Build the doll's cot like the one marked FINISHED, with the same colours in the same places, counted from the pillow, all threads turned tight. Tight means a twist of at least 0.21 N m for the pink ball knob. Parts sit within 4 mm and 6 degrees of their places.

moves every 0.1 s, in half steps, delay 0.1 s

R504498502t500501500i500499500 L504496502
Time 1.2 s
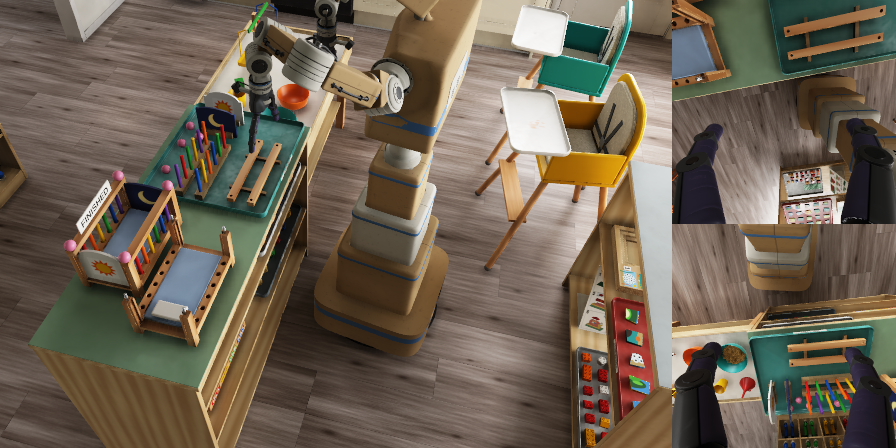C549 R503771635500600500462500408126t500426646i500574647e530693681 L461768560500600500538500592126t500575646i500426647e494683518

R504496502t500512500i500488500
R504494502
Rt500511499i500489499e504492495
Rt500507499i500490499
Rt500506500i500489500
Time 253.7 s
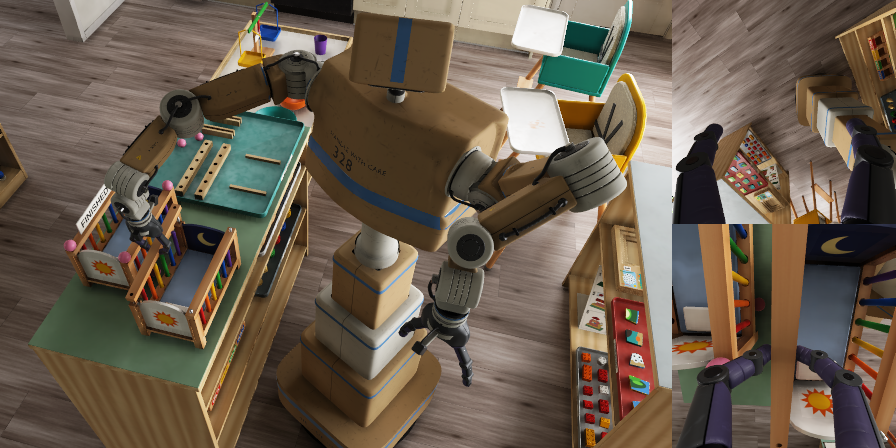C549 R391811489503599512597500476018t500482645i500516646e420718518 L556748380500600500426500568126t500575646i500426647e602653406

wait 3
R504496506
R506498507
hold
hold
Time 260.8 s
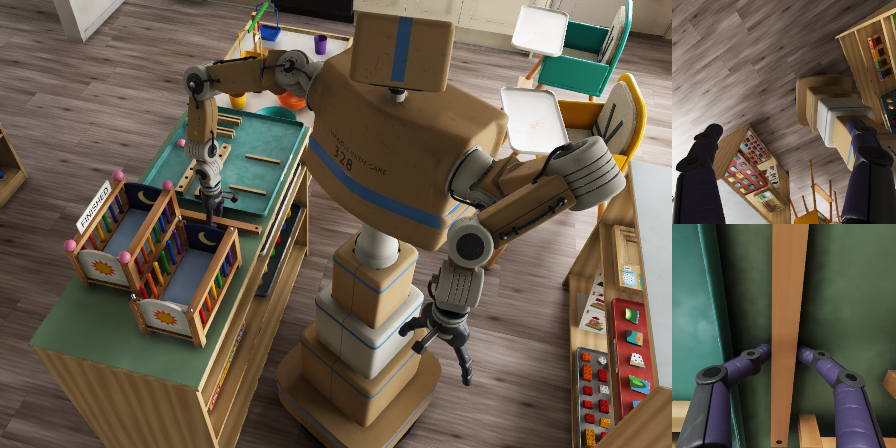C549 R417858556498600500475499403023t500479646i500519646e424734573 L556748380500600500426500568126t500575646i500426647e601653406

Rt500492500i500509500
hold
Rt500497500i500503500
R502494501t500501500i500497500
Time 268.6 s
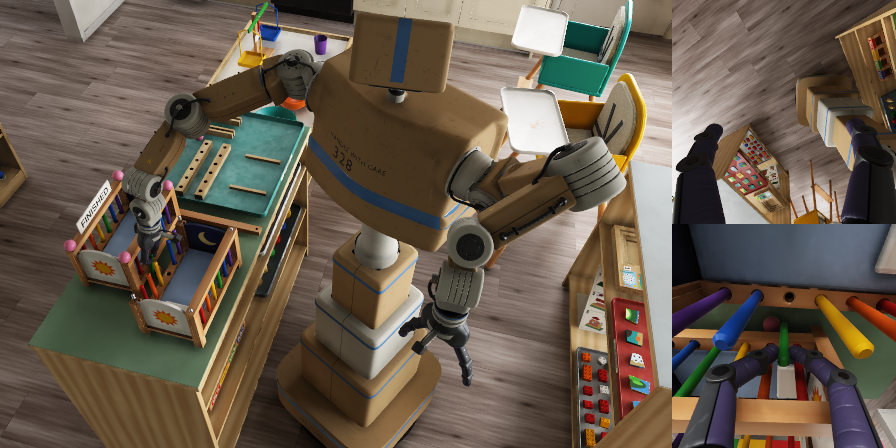C549 R382833499483598504477500403007t500488646i500511646e419732534 L556748380500600500426500568126t500575646i500426647e601653407

R508498526
R508498526
R510496525
R508496526
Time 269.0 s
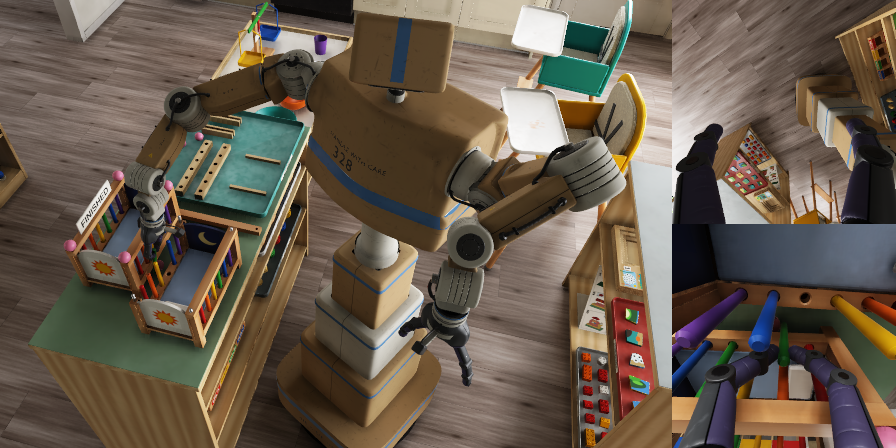C549 R383833504483598504477500403007t500488646i500511646e418731539 L556748380500600500426500568126t500575646i500426647e601653407

R508496526
R509496524
R509496524
R509498524
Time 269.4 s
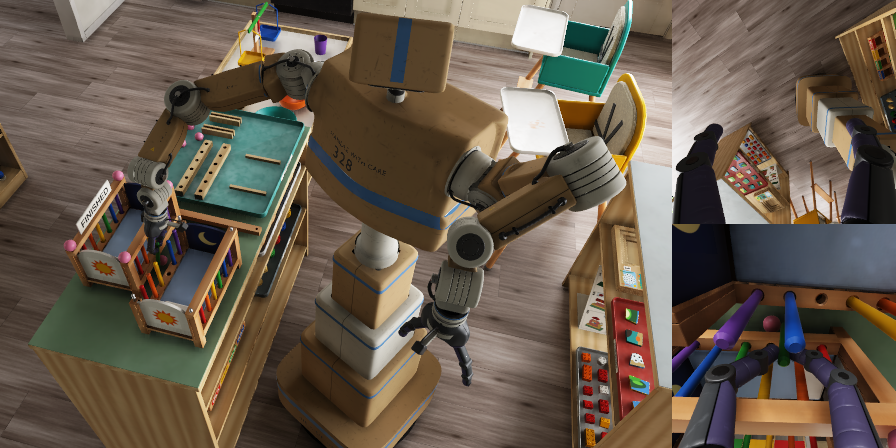C549 R384832509483598504477500403007t500488646i500511646e417731545 L556748380500600500426500568126t500575646i500426647e601653407

R507498523
R507496519
R505496513
R504498506
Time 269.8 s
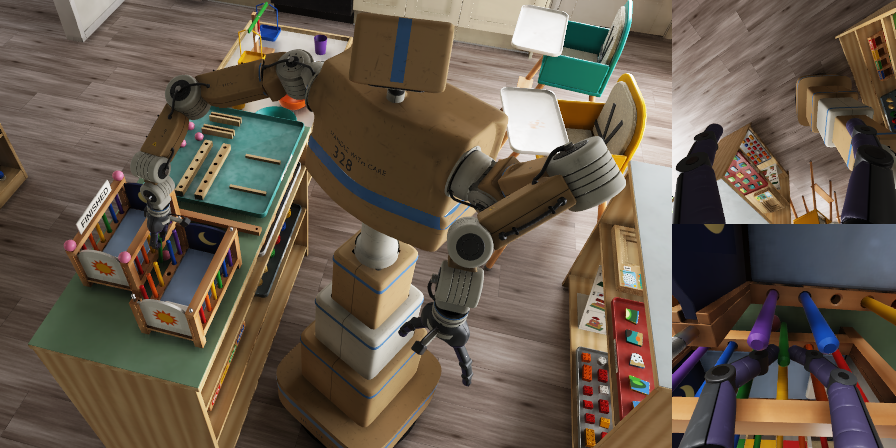C549 R385832514483598504477500403007t500488646i500511646e417730549 L556748380500600500426500568126t500575646i500426647e601653406

R503498504
hold
hold
R505496509499500497500
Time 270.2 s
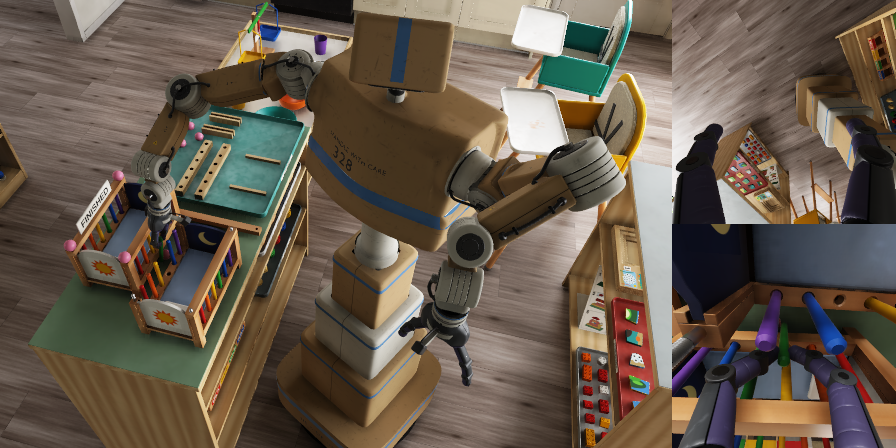C549 R386833514483598504477500403007t500488646i500511646e417730550 L556748380500600500426500568126t500575646i500426647e601653406

R506496516
R508496521499500497500
R509496524498500495500
R510496525498500495500
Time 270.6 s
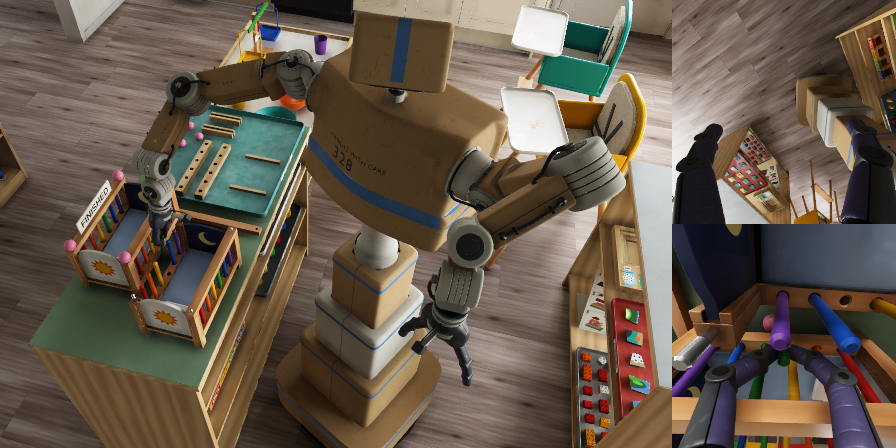C549 R386833517485599504477500403007t500488646i500511646e417730552 L556748380500600500426500568126t500575646i500426647e601653407

R510496525498500495500
R509496524498500495500
R508496526499500493500
R509496527499500493500
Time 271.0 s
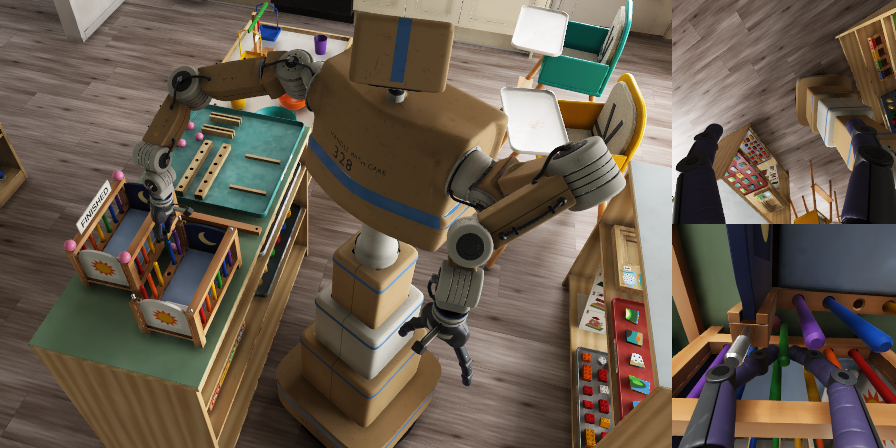C549 R388832522489599502477500403007t500488646i500511646e417729557 L556748380500600500426500568126t500575646i500426647e601653406

R510496525
R510496525498500495500
R509496524498500495500
R507496519
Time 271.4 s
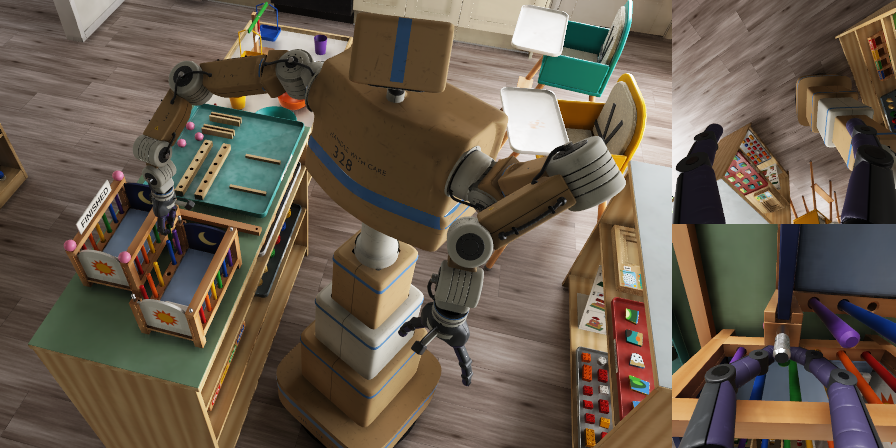C549 R389832527493600502477500403007t500488646i500511646e418728561 L556748380500600500426500568126t500575646i500426647e601653406

R507496512499500497500
R506496507
hold
hold
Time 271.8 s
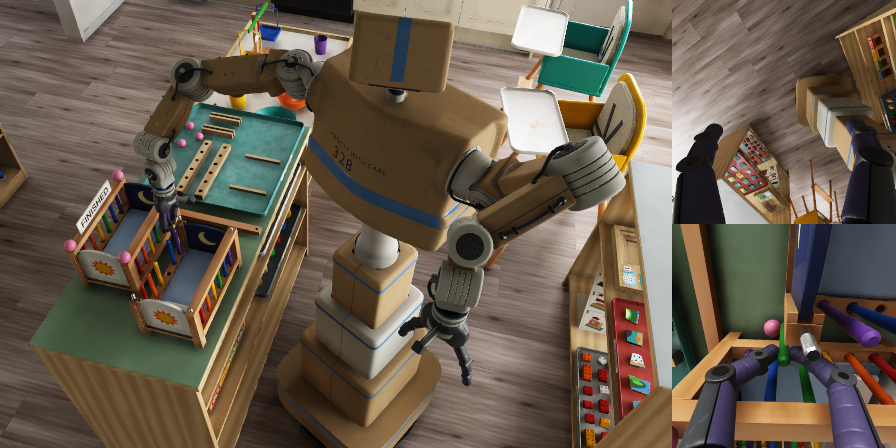C549 R390832529495600501477500403007t500488646i500511646e418727563 L556748380500600500426500568126t500575646i500426647e601653406

hold
R501498498501500503500
R500498496502500505500
R500498496502500505500
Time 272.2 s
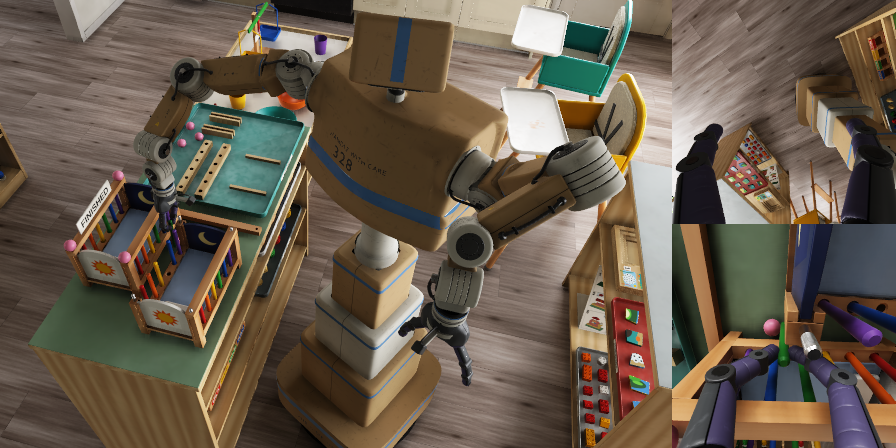C549 R390832529494600501477500403007t500488646i500511646e418727563 L556748380500600500426500568126t500575646i500426647e601653406

R499496497501500507500
R500496500503500508500
R501498503501500507500
R501498507502500505500
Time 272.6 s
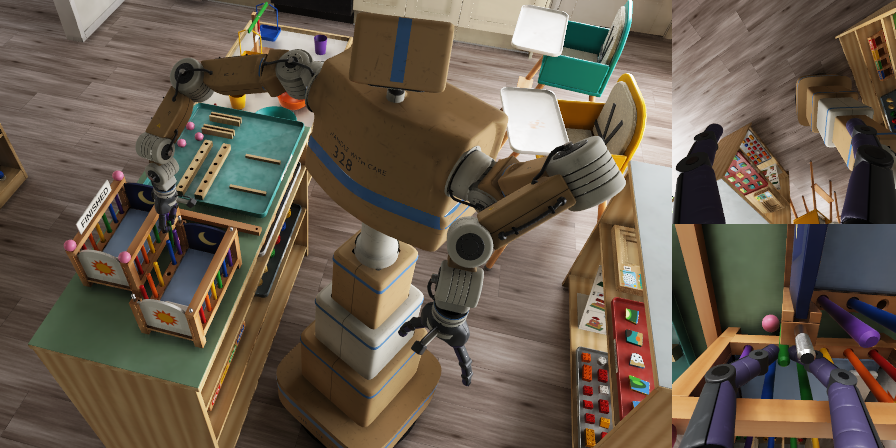C549 R389832529489599503477500403007t500488646i500511646e418727563 L556748380500600500426500568126t500575646i500426647e601653406

R503498512
R506496516500500500500
R509496518
R511496519499500497500
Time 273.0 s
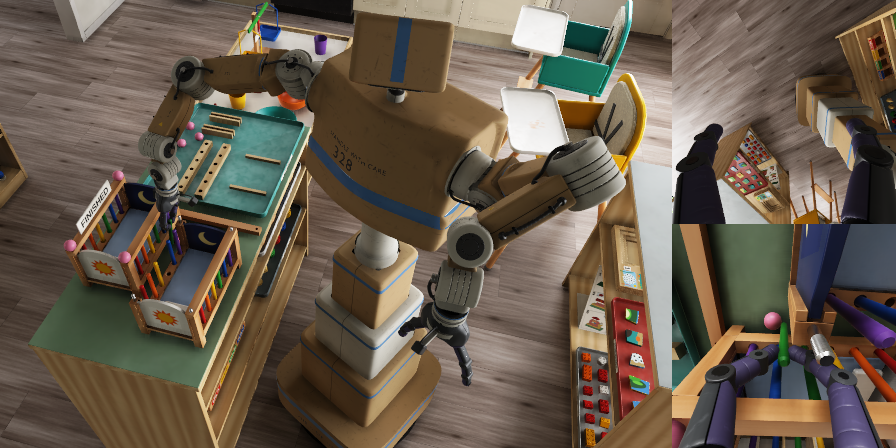C549 R389832531488599503476500403007t500488646i500511646e419727565 L556748380500600500426500568126t500575646i500426647e601653406

R511496519499500497500
R509496518498500495500
R509496518
R508496515499500497500
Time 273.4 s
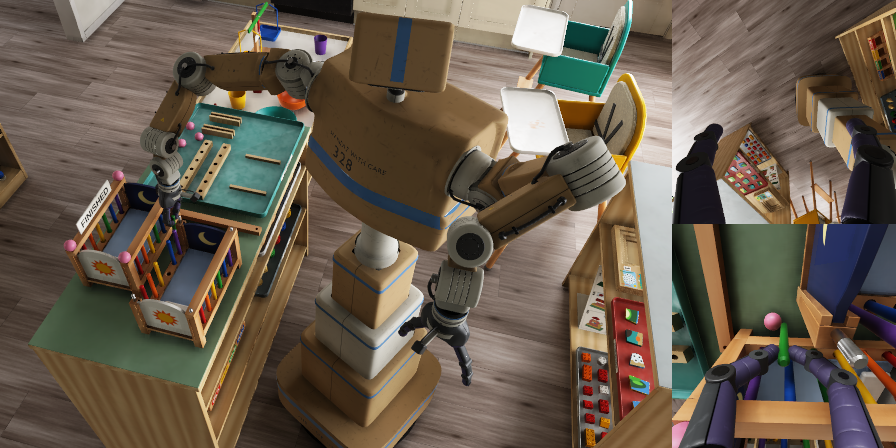C549 R391832535491600502477500403007t500488646i500511646e419726568 L556748380500600500426500568126t500575646i500426647e601653406

R506498510
R504498506
hold
R504496502
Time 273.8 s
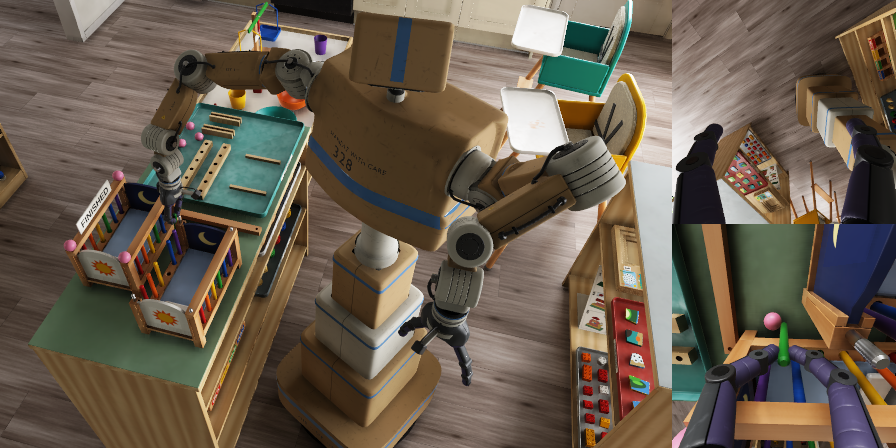C549 R392832537491600502477500403007t500488646i500511646e420726570 L556748380500600500426500568126t500575646i500426647e601653406

hold
hold
R500496500501500503500
R497496501502500505500
R497498505501500507500
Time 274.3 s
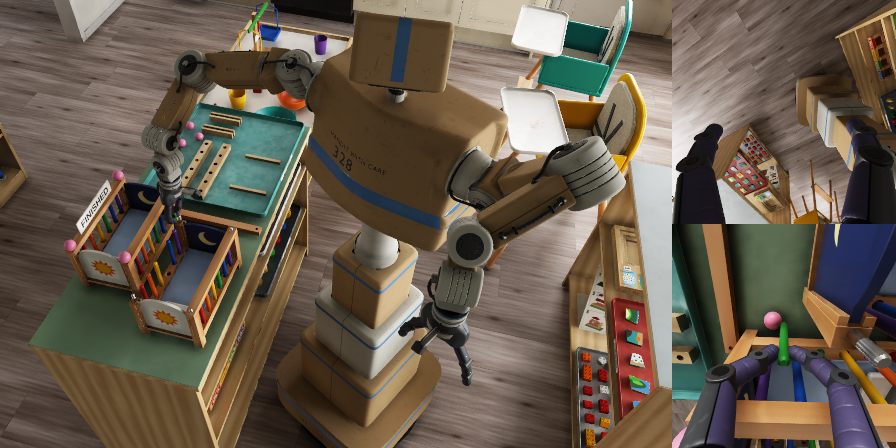C549 R392832537490599502477500403007t500488646i500511646e420726570 L556748380500600500426500568126t500575646i500426647e601653406

R499498511502500505500
R507498514501504503500
R512496512499508497500
R517496510498510495500
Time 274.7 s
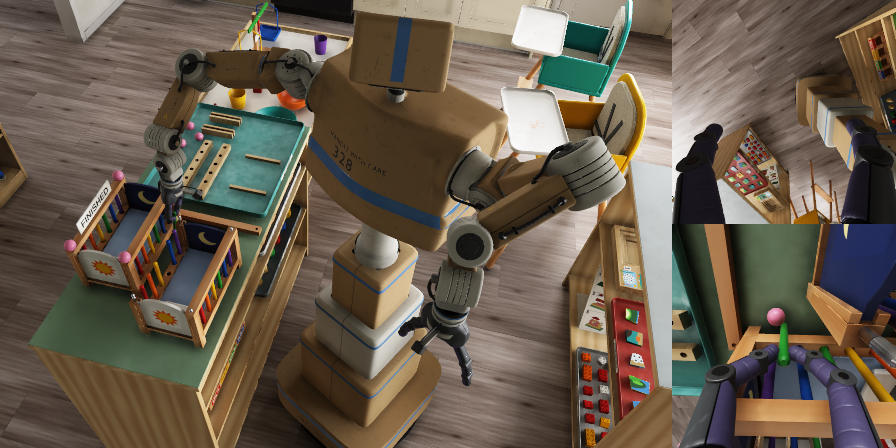C549 R392832539488599503475500403007t500488646i500511646e420726571 L556748380500600500426500568126t500575646i500426647e601653406

R517496510498510495500
R519496511498510495500
R519496511498512495500
R520496509498512495500
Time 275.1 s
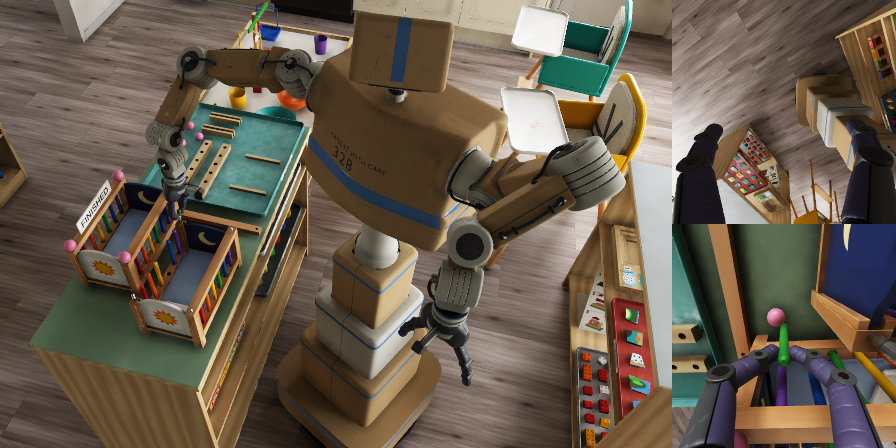C549 R395832541492600503468500405007t500488646i500511646e421725573 L556748380500600500426500568126t500575646i500426647e601653406

R520496509498512495500
R519496511496510494500
R519496511496510494500
R517496510498510495500
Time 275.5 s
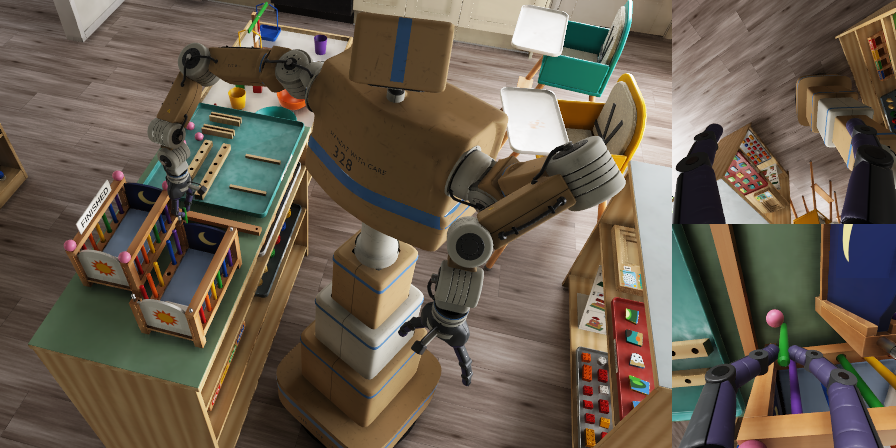C549 R398832543496600501460500408007t500488646i500511646e422724576 L556748380500600500426500568126t500575646i500426647e601653406

R516498508498510495500
R514498507498508495500
R511496505499506497500
hold
